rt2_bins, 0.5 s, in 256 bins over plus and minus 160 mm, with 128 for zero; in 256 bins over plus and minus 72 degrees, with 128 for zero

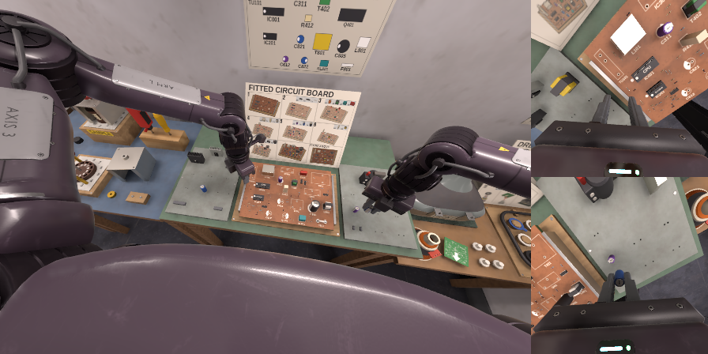R 384 -293 93, 0 0 -100, -46 -89 0, 17. L 444 141 82, 0 0 -100, -75 -66 0, 32. Base. Camera 123 9 635, 51 8 -85, 15 -99 0

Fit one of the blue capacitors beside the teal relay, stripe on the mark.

0 116 200 146 127 128 198 239 106 218 117 128 128 189 182 128 128 128
